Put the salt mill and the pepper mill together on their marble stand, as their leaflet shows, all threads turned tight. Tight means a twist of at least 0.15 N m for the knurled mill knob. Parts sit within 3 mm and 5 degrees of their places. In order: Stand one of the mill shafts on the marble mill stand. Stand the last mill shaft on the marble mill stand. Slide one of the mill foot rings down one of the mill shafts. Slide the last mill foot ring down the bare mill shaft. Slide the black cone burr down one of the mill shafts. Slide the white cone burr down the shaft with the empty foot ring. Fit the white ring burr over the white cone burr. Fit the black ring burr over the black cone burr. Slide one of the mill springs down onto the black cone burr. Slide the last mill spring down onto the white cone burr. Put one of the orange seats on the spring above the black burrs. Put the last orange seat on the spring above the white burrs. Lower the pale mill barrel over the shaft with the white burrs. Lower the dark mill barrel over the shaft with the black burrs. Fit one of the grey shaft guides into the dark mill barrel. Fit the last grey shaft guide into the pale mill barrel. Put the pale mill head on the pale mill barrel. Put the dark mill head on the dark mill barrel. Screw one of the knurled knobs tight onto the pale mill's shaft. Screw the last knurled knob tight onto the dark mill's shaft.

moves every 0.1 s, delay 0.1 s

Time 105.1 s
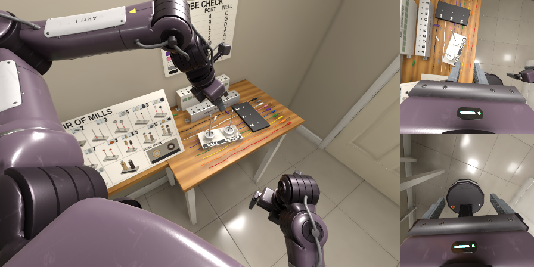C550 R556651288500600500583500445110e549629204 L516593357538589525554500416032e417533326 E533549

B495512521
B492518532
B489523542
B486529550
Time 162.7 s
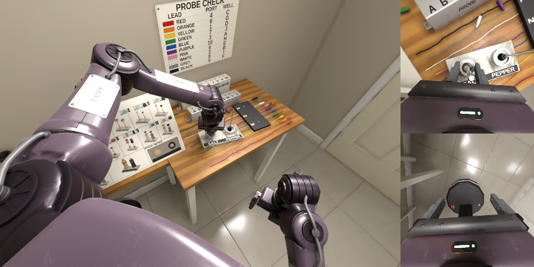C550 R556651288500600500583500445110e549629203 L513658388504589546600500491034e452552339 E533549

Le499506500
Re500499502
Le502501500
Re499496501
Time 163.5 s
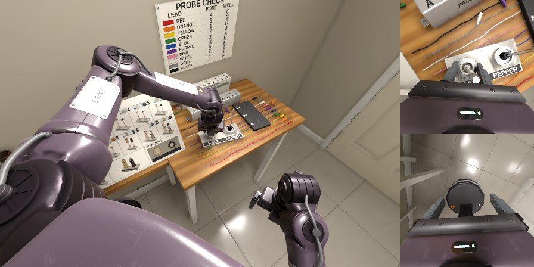C550 R556651288500600500583500445110e549628204 L513659388504589545600499492045e451553339 E533549

hold
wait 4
L500498499
hold
hold
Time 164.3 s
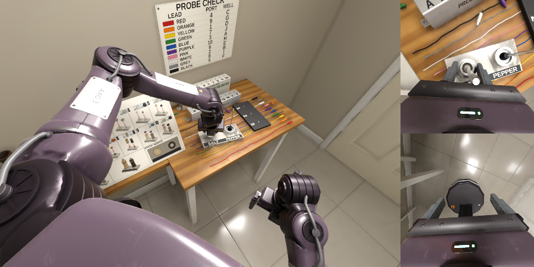C550 R556651288500600500583500445110e549629204 L513659388504589545600499491045e451553339 E533549

hold
L500494494
L500487490
L500476485
L500467481
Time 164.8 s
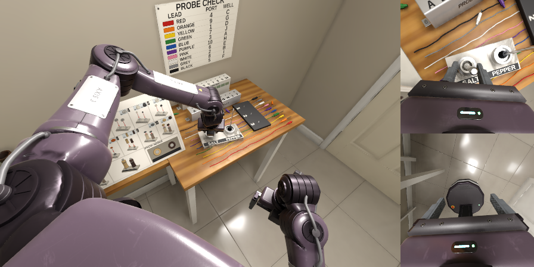C550 R556651288500600500583500445110e549629204 L513655386504589546600499491045e449550339 E533549

L502459486501499500500
L504453493502499500500
L506451498502499501500
L507450501502498501500
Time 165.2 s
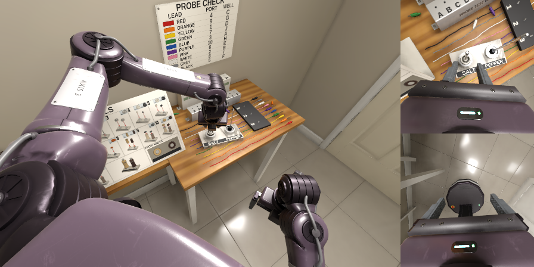C550 R556651288500600500583500445110e549629204 L514636381505588547600499492045e445542338 E533549

L508450501502499500500
L507450501502499500500
L506450501502498501500e507476495
L507450501502499501500e510469492
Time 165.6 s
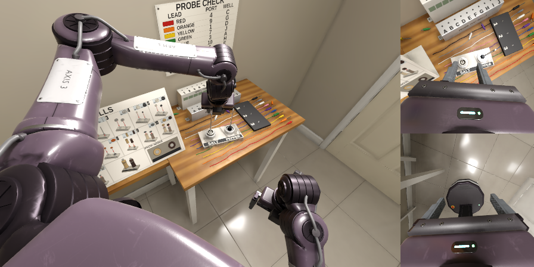C550 R556651288500600500583500445110e549629204 L517615382503586550600499494045e446533336 E533549

L507455501502499500500e509470491
L506462501502499500500e509473491
L503472500e508481493
L502480500501499500500e506489495
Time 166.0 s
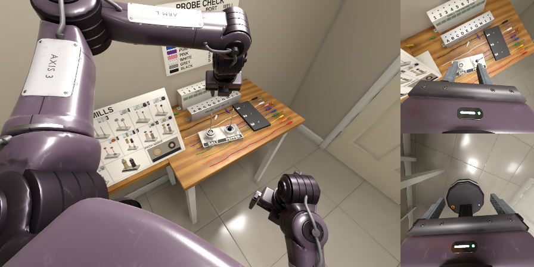C550 R556651288500600500583500445110e549629204 L520597383503585553600500495045e448522332 E533549

L501487500501499500500e505493497
L501492499e504495498
L501496498e503497499
Le503499500
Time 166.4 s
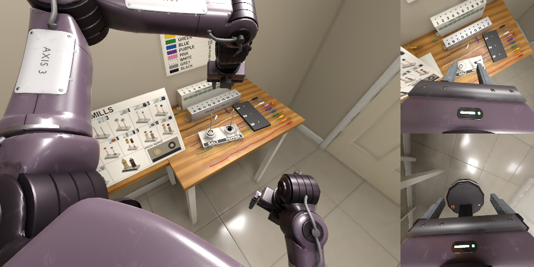C550 R556651288500600500583500445110e549629204 L520592384502585553600500496045e449519331 E533549

hold
hold
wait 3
L500500498
hold
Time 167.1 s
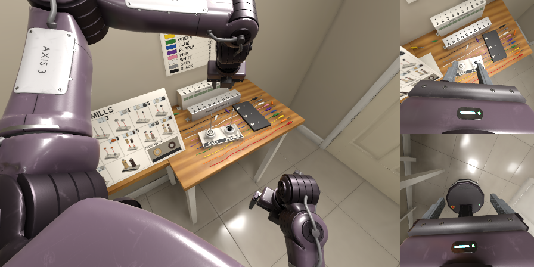C550 R556651288500600500583500445110e549629204 L520592383502585553600500496045e449519331 E533549

hold
hold
B499501502
B498506510
B495512521
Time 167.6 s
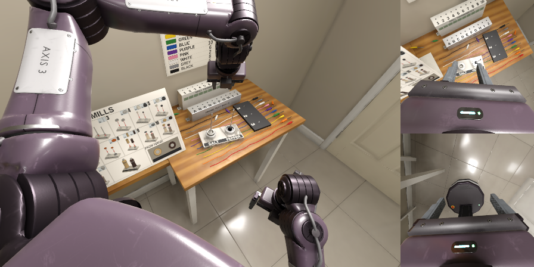C550 R555651288500600500583500445110e548629204 L520592383502585553600500496045e448519331 E533549

B492519532
B490525542
B487530552
B485533560
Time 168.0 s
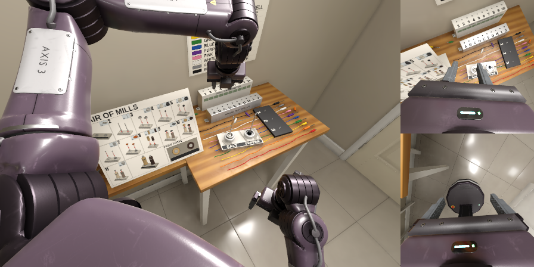C550 R555651288500600500583500445110e548629203 L520592383502585553600500496045e448519331 E533549

B483537566
B482540571
B480542574
B479543576
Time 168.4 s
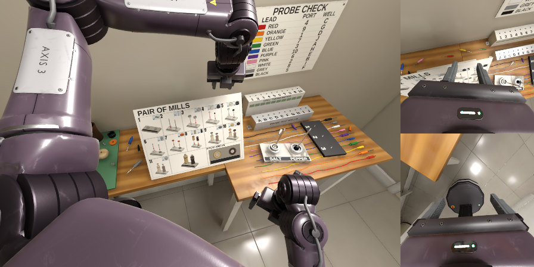C550 R555651288500600500583500445110e549629203 L520592383502585553600500496045e448519330 E533549

B480543577
B480542576
B481541573
B482539568
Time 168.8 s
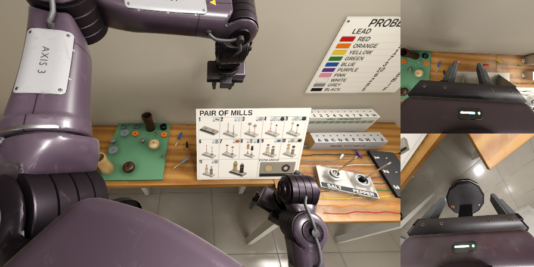C550 R556651288500600500583500445110e550629203 L520592383502585553600500496045e449519330 E533549

B484535562
B486531555
B489526547
B491521537
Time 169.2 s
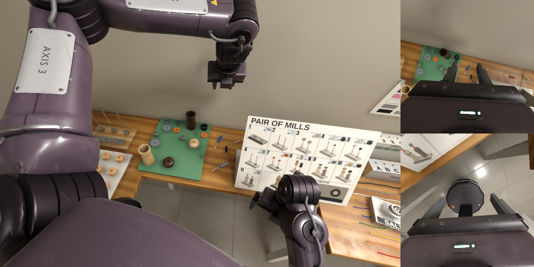C550 R556651288500600500583500445110e550629203 L521592383502585553600500496045e450519330 E533549

B494515526
B496509516
hold
hold
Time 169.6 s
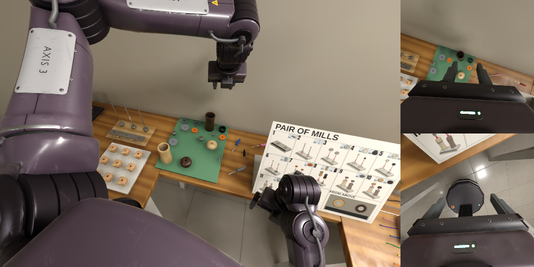C550 R556651288500600500583500445110e550629203 L521592383502585553600500496045e451519331 E533549

hold
hold
hold
hold
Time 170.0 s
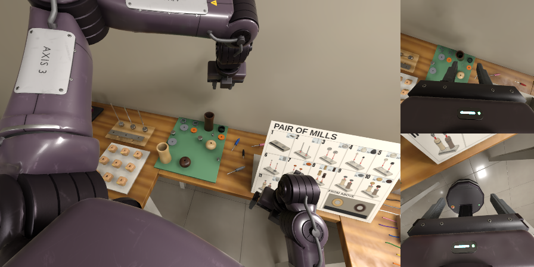C550 R555651288500600500583500445110e549629204 L520592383502585553600500496045e449519331 E533549

hold
hold
hold
L502506500
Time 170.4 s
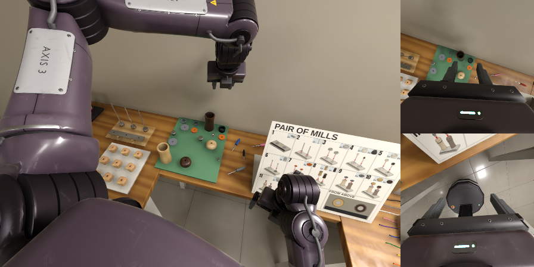C550 R556651288500600500583500445110e549629204 L520592383502585553600500496045e449519331 E533549

L502515503
L504527508501500500500
L506537512
L507544513501499500500
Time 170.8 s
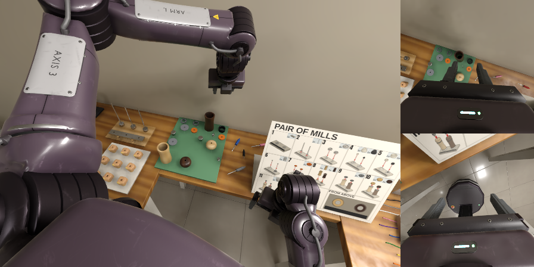C550 R556651288500600500583500445110e549629204 L522604387502584554600500496045e452524334 E533549

L508547514
L508548514501500500500
L508548514502500500500
L507548513e518532506
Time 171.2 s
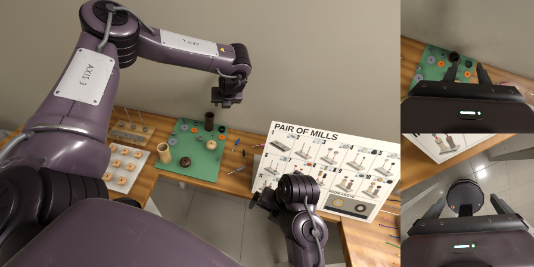C550 R556651288500600500583500445110e549629204 L526625394501584555600501498045e461535337 E533549

L507548511501499499500
L505545509
L504539506
L503530503e507528500
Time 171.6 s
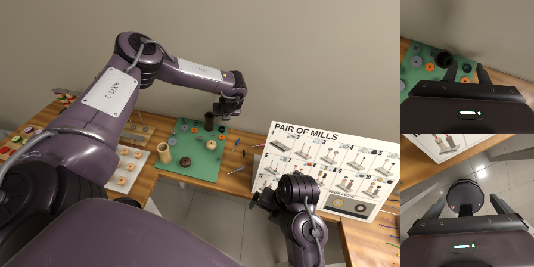C550 R555651288500600500583500445110e549629203 L528646399501583555600500499045e467548338 E533549

L501521500501501500500
L499512499
L500506499
hold
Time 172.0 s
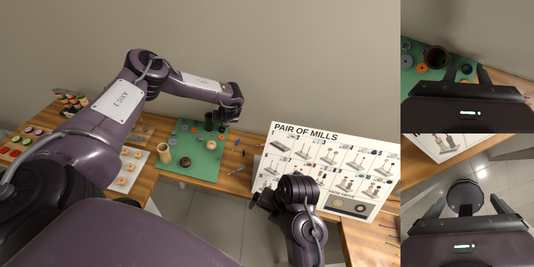C550 R555651288500600500583500445110e549629203 L528653399501583556600500498045e468555338 E533549

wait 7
L500499498
hold
hold
L500504498
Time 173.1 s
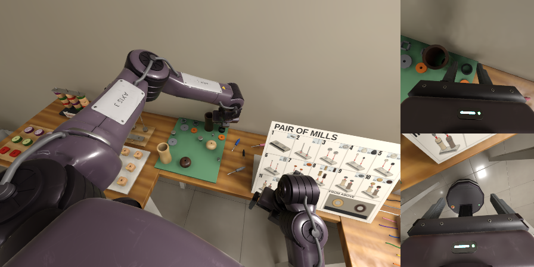C550 R555651288500600500583500445110e549629203 L528653399501583556600500498045e468555338 E533549

L501510498
L501517498
L500521498
L500518498
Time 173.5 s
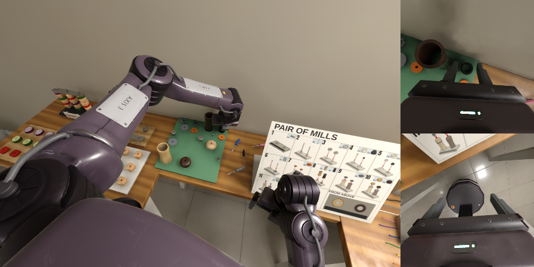C550 R555651288500600500583500445110e549629203 L528660399501583556600500498045e470559338 E533549

L500513498500500500485
L500508499
L500504499
hold
